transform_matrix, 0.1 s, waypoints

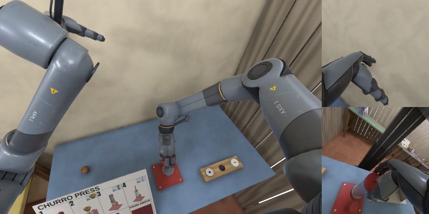R 404 -98 1055, 0 0 -100, -98 19 0, 56, tips 17 13 124, 27 86 125, 6 85 125, -13 41 67. L 599 132 1535, 74 -45 -50, -58 -80 -13, 96, tips 17 13 122, 29 -106 123, 6 -107 125, -18 -107 121. Base. Camera 129 -13 1696, 67 -11 -74, -17 -99 0
right matrix: -0.193 -0.981 0.004 0.404 -0.981 0.193 -0.005 -0.098 0.004 -0.005 -1.000 1.055; gripper: 0.056; thumb: 0.017 0.013 0.124; index: 0.027 0.086 0.125; middle: 0.006 0.085 0.125; ring: -0.013 0.041 0.067
left matrix: 0.345 -0.581 0.737 0.599 -0.385 -0.804 -0.453 0.132 0.856 -0.127 -0.501 1.535; gripper: 0.096; thumb: 0.017 0.013 0.122; index: 0.029 -0.106 0.123; middle: 0.006 -0.107 0.125; ring: -0.018 -0.107 0.121
base: 0.000 0.000 0.000

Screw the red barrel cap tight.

right matrix: -0.721 -0.693 0.009 0.403 -0.693 0.721 -0.008 -0.098 -0.001 -0.012 -1.000 1.054; gripper: 0.037; thumb: 0.018 0.039 0.119; index: 0.026 0.071 0.124; middle: 0.006 0.071 0.122; ring: -0.013 0.041 0.064
left matrix: 0.345 -0.581 0.738 0.600 -0.385 -0.804 -0.453 0.131 0.856 -0.128 -0.501 1.535
base: 0.000 0.000 -0.001
